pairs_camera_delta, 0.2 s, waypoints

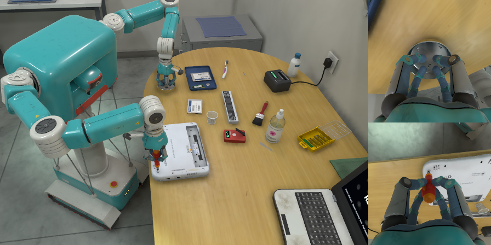R -95 115 1027, -1 70 71, 67 -53 53, 17, tips 0 -16 122, 14 0 122, 0 14 122, -16 0 122. L -90 -194 1491, -3 72 70, 16 69 -71, 22, tips 0 17 123, 18 0 123, 0 -18 123, -18 0 123. Base. Camera 1674, 3 -72 -69

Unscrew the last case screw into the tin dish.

R: position x=+0 y=+2 z=+1 rotation rx=+0.9 ry=-21.6 rz=-20.8 grip=-15 thumb thumb_x=+0 thumb_y=+31 thumb_z=-24 index index_x=-39 index_y=+7 index_z=-36 middle middle_x=+5 middle_y=-39 middle_z=-36 ring ring_x=+39 ring_y=+8 ring_z=-34 | L: position x=+0 y=+0 z=+0 grip=-1 thumb thumb_x=+0 thumb_y=-1 thumb_z=+0 index index_x=+0 index_y=+0 index_z=+0 middle middle_x=+0 middle_y=+0 middle_z=+0 ring ring_x=+0 ring_y=+0 ring_z=+0 | base forward=+0 left=+0 turn_left=+0.0
